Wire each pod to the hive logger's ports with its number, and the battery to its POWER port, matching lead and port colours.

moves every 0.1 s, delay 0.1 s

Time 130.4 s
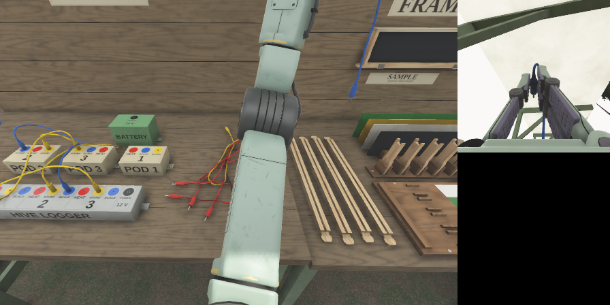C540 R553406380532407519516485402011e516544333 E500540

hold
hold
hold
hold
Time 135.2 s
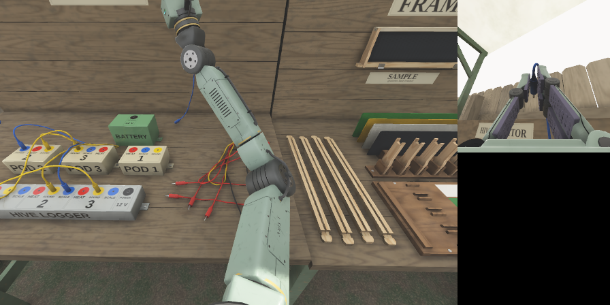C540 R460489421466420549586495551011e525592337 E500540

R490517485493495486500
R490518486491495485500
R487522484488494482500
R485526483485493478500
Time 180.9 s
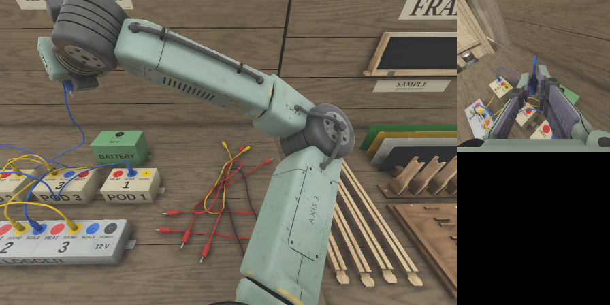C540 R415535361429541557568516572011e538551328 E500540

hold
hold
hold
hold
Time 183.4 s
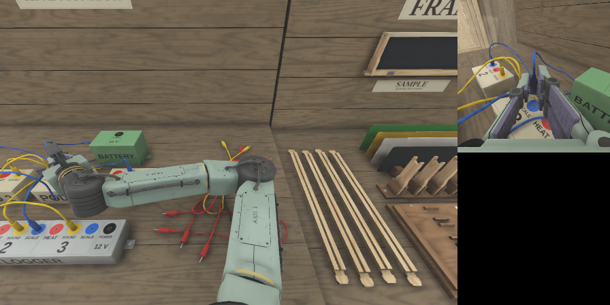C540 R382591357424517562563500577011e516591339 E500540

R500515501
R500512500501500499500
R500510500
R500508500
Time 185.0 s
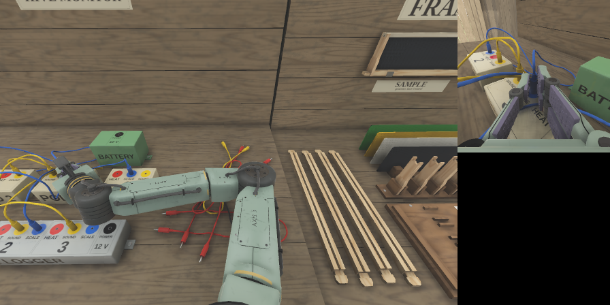C540 R381601358423518562562497578011e517596338 E500540

R500498500500501501500
hold
hold
R500498500501500501515
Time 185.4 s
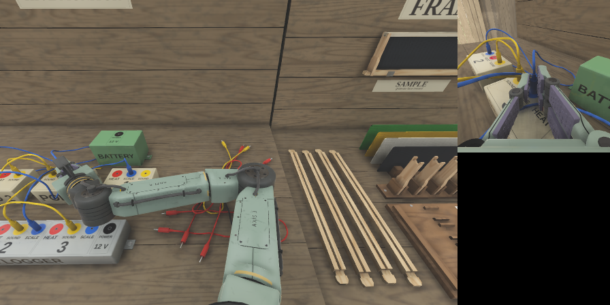C540 R382601358424517562563497578011e517596338 E500540

hold
hold
hold
hold
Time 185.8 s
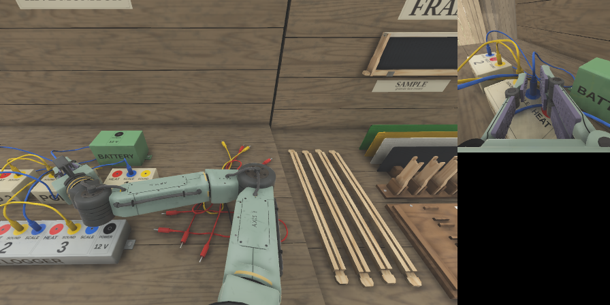C540 R382600358423516562563497578024e517597338 E500540

hold
hold
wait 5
R509495492500500500494
R519487486499500500500
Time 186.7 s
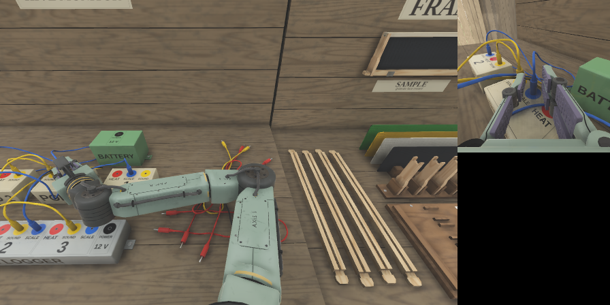C540 R381600358423516562563497578026e517597338 E500540

R528475486495500500500
R530467490491500501500e526479496
R528466496485502502500
R526469502479503503500
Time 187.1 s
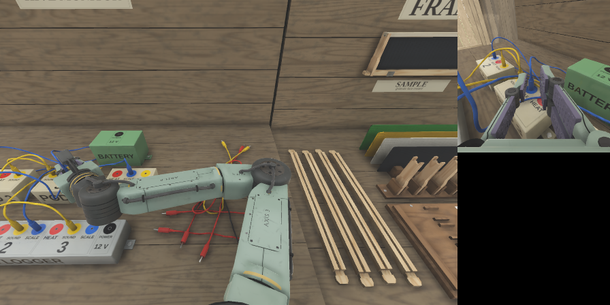C540 R392591352423520561563503578020e526591337 E500540

R527471503477504503500
R531474501477505503500
R536475498476506503500
R539478497475507502500
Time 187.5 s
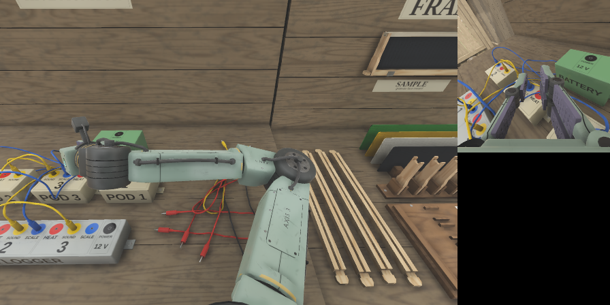C540 R404579353426536556566530569020e535581334 E500540

R540480502474509502500
R539482508473510502500
R537487512474511501500
R538490514474513500500
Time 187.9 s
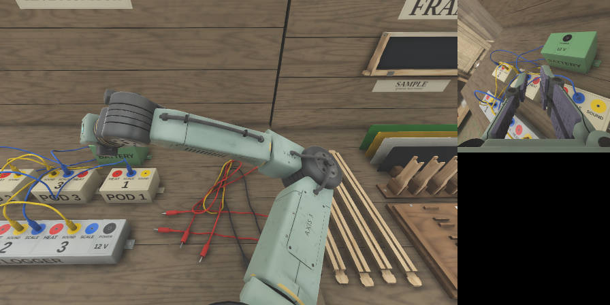C540 R421570353430553548572554544020e545576329 E500540

R540493514474514499500
R540497514474515499500
R540501514475516498500e511490492
R540504514477516497500e512490491
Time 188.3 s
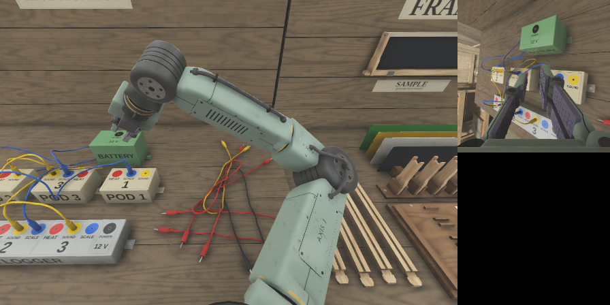C540 R437566358439570537577564506020e550574326 E500540

R539507513478517496500e510490492
R538510512478518496500e508492493
R535512511480517495500e507493494
R532513510482516495500e507494494
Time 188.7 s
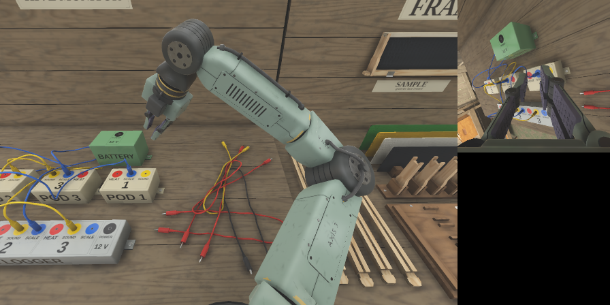C540 R454569364450583525576556467020e554570323 E500540

R525512508486514495500
R521512506489512495500
R512508503494507497500
R504503501498503499500
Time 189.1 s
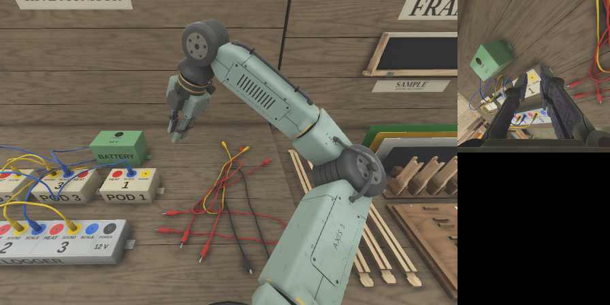C540 R466575367460591515569540440020e556568321 E500540

hold
hold
B500501500
B500503500
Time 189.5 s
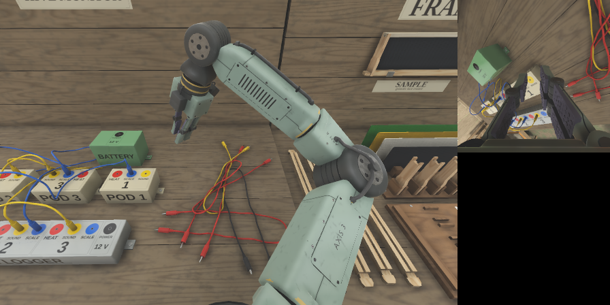C540 R467575367461591515568539438020e557568321 E500540

B501507500
B501511500
B502514500
B502517500
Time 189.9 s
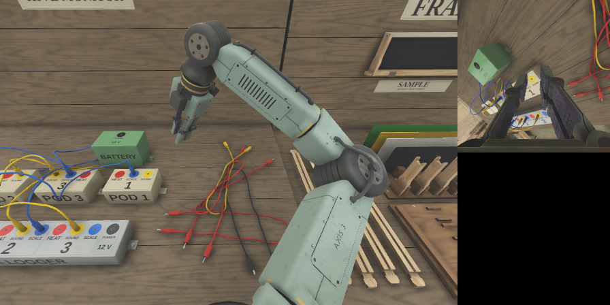C540 R467575367461591515568539438020e557568321 E500540

B502521501
B503525501
B503528500
B504530500
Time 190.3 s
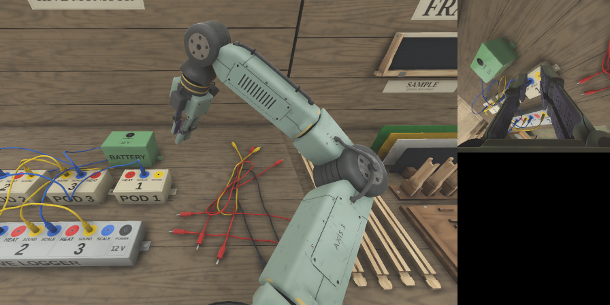C540 R467575367461591515568539438020e557568321 E500540

B504533501
B504535501
B504537500
B504538500
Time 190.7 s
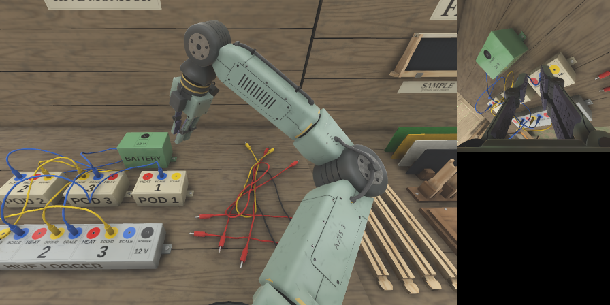C540 R467575367461591515568539438020e556568321 E500540

B504541501
B505543501
B505544501
B505544500
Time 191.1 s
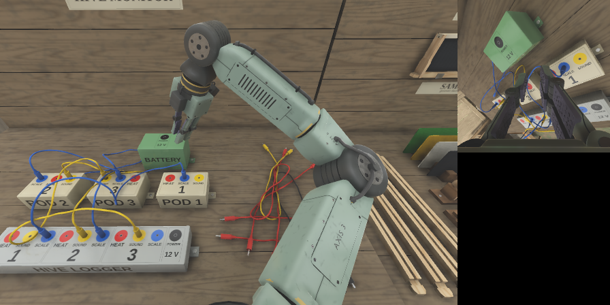C540 R467575367461591515568539438020e557568321 E500540

B505545500
B505545501
B505545501
B505545501
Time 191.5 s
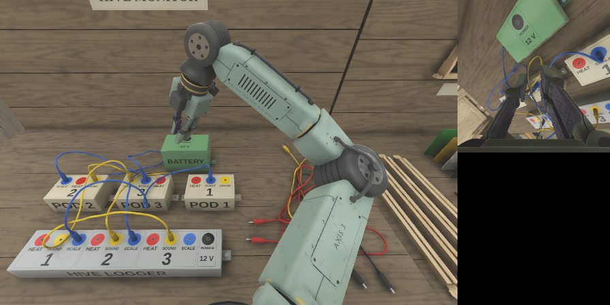C540 R467575367461591515568539438020e557568321 E500540

B505544501
B505544501
B505542500
B505541500
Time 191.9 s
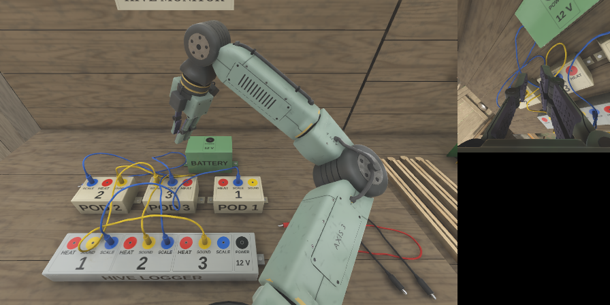C540 R467575367462591515568539438020e557568321 E500540

B504540500
B504537501
B504534501
B504531501
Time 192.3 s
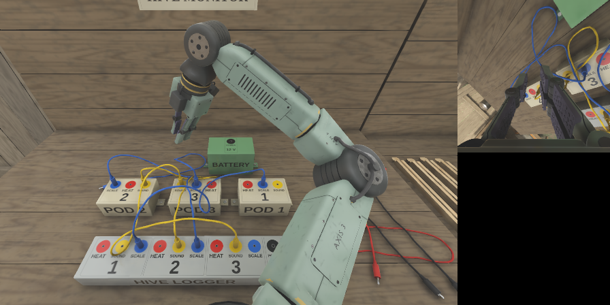C540 R467575367462591515568539438020e557568321 E500540

B503529500
B503527500
B503524500
B502520501
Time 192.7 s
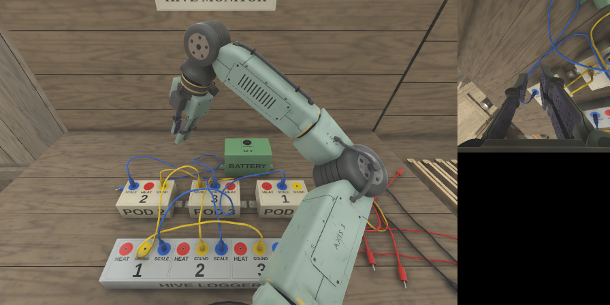C540 R467575367462591515568539438020e557568321 E500540

B502517500
B502514500
B501510500
B500506500
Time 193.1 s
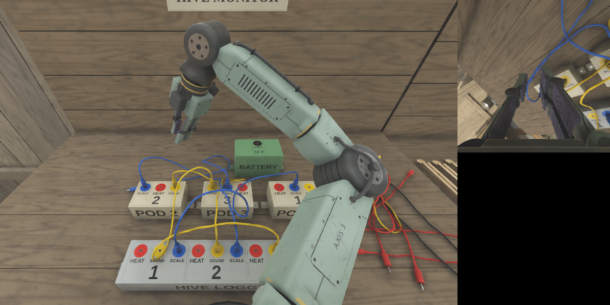C540 R467575367462591515568539438020e557568321 E500540

B500503500
hold
hold
hold
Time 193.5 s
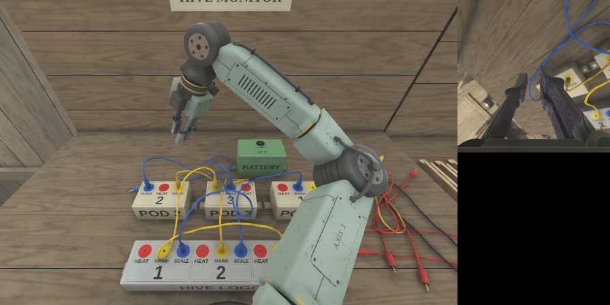C540 R467575367462591515568539438020e557568321 E500540

hold
R509506502495505498500
R518513505490511496500
R523520507487515494500
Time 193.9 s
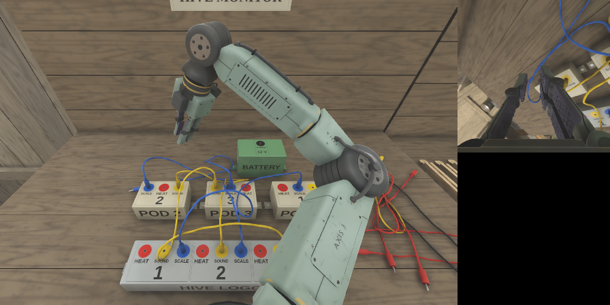C540 R469577368464593512565534432020e557568321 E500540

R524524507486518492500e505489494
R523527507486519491500e505481492
R521528506487519491500e501486496
R516529505490515492500e499497500
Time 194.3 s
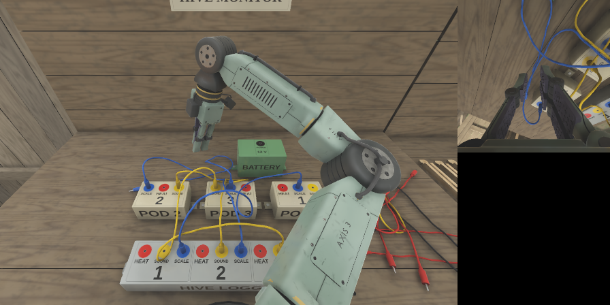C540 R479588371476597500547512413020e558564319 E500540

R512529504493511493500
R507526502496506496500
R505523501
R503514501
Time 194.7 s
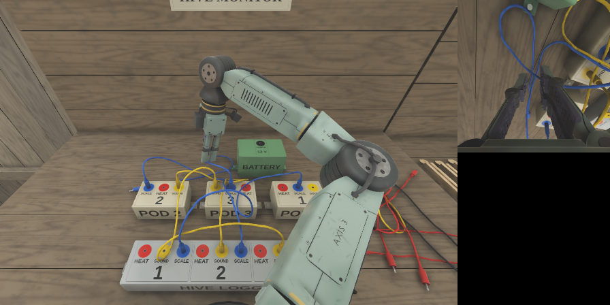C540 R484600373484598494535500406020e558565319 E500540

R501505500
hold
hold
R497487503
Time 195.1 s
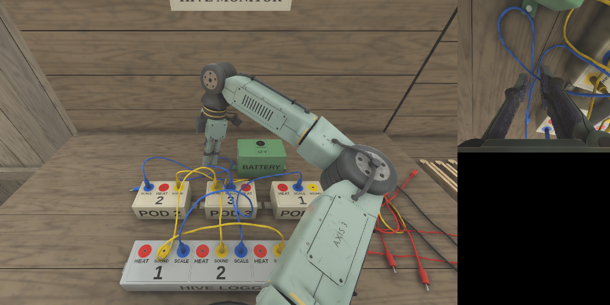C540 R484602372484599494535500406020e559567319 E500540

R491475505e489483506
R479468503500499500500e481475510
R467467501e475465510
R458472499500499500500e470467511
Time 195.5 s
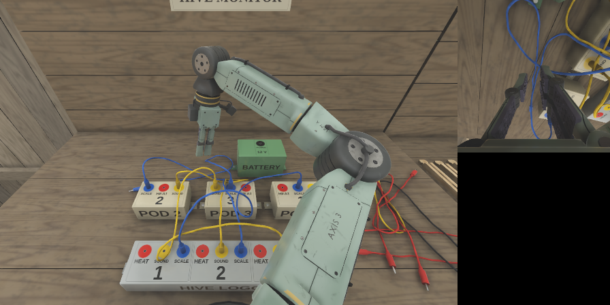C540 R478592374484598493536500407020e554561321 E500540

R454479496e468478513
R451486493500499500500e467488515
R451491491500498500500e468491514
R450497489e468494513
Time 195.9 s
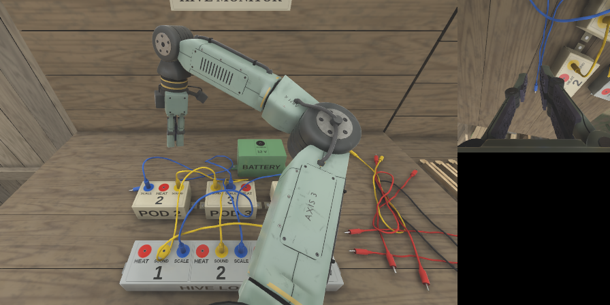C540 R458583372484599493537499407020e541551327 E500540

R451502487501499501500e470497511
R452510484501498501500e471506513
R458517481
R471524481500498501500
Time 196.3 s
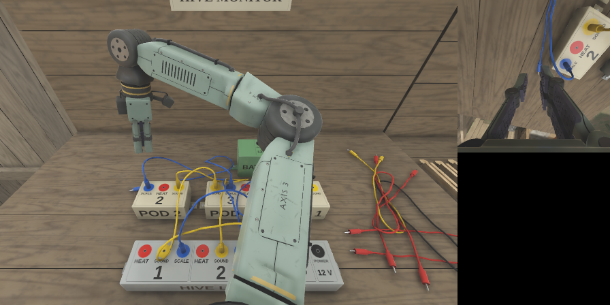C540 R437586366484599493539500408020e527550332 E500540

R483529483
R494529488
R501524493
R503515497
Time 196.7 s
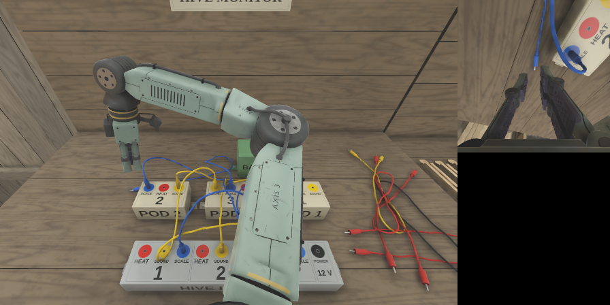C540 R431597359484598493541500409020e524556335 E500540

Re503500499
hold
hold
hold
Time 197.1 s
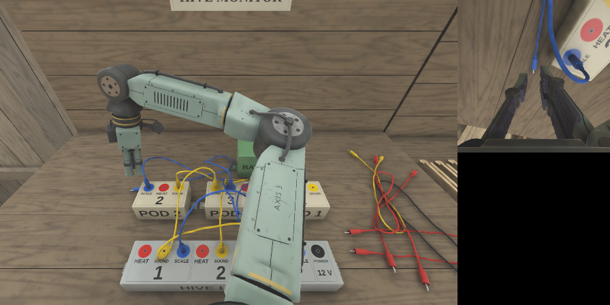C540 R431600359484598493541500409020e526557335 E500540

hold
R494512497501502496500
R487525495502504492500
R486530495504506490500
R491530497504507490500e479498504
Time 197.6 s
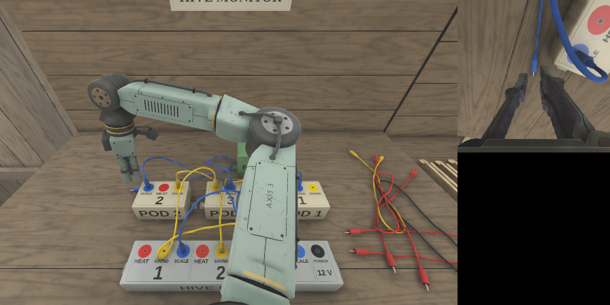C540 R428607357491599496537499407020e521558336 E500540

R495527498503505493500e485500503
R498522500502503496500e492503502
R499516500e497506502
R500511501e500505501
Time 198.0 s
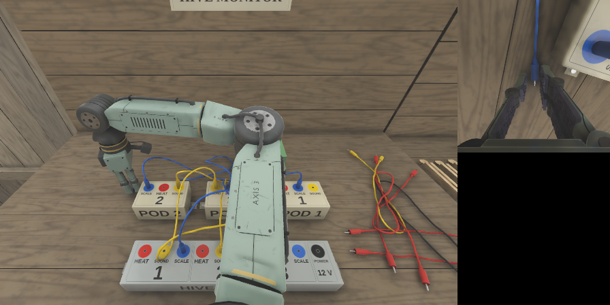C540 R426617357500600500530500405020e514558338 E500540

R501506505e500504501
R503502509e502502500
R506501510500500500497e505500499
R509501507
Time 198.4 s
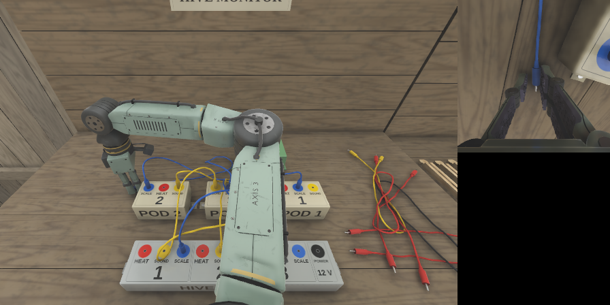C540 R427619359500600500531500405020e514560338 E500540

R511501505
R511500504500500501500
R508500503498500505500
R504499502497500509500
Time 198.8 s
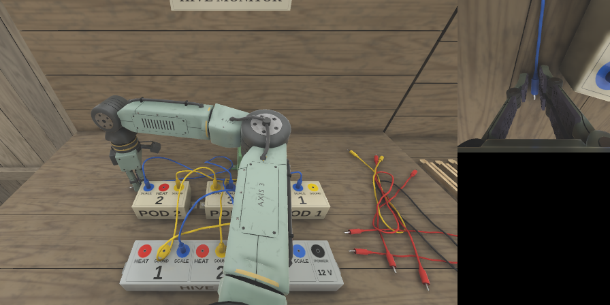C540 R431619361499600500530500405017e518560337 E500540

R502499501497500510500
R501499500497500510503
R501499500498500507503
hold
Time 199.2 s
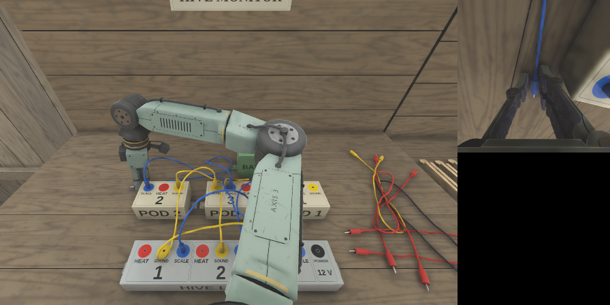C540 R432618362484599495530500405020e526565336 E500540

hold
hold
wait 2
R500501500500500500480
hold
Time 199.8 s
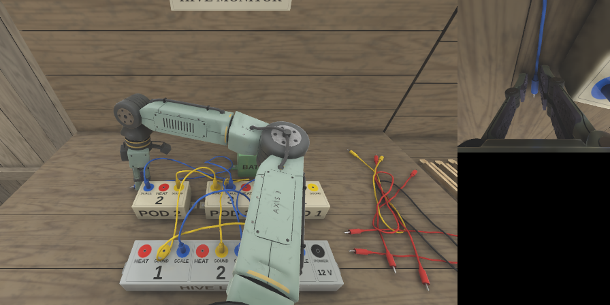C540 R432618362484598495530500405020e527566336 E500540

hold
hold
hold
hold
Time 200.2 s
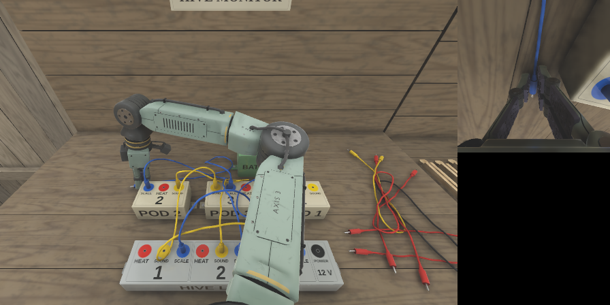C540 R432619362484599495530500405012e527566336 E500540

hold
hold
hold
hold
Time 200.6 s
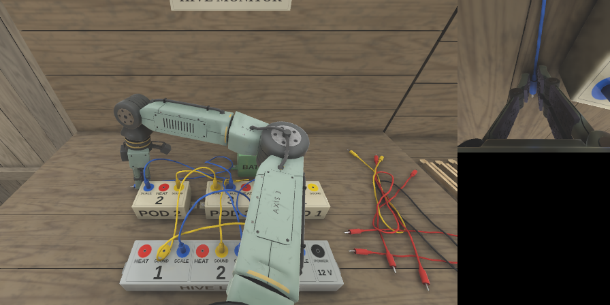C540 R432619362484599495530500405011e527566336 E500540

R499488500e499491499
R499474501e497483498
R499457502e495478497
R499446503500499500500e492476497
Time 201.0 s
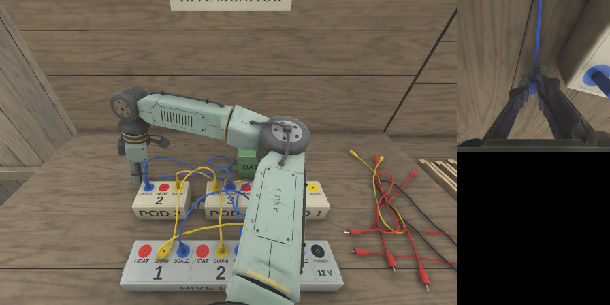C540 R432611362484599495530500405011e527562336 E500540

R498441505502498500500e490473496
R498442507505496501500e491473495
R496442510508492502500e492473493
R495443512512489503500e493474492
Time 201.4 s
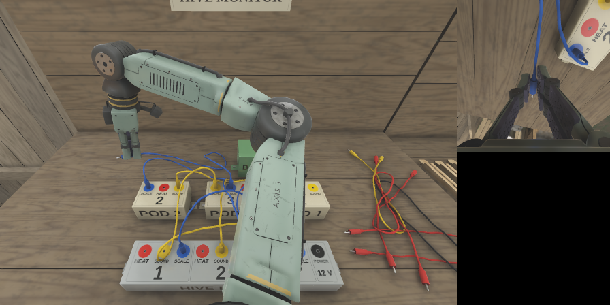C540 R431586364482598499535505406011e524552334 E500540

R494442516515486503500e491475492
R494444519517485503500e492477492
R492450521519484502500e490486496
R492457522521484501500e491495500
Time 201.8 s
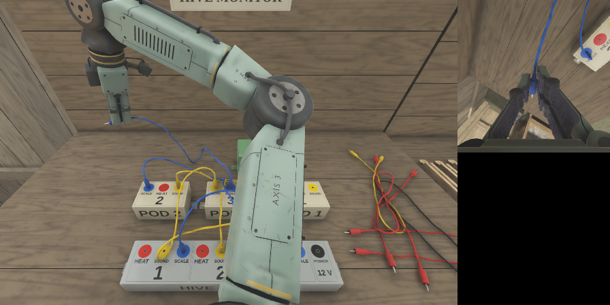C540 R429562372477596516553527419011e520541330 E500540

R492466523522484499500
R492472522523484498500e496500501
R493481519523484497500e501508503
R494488518522485497500e506510503
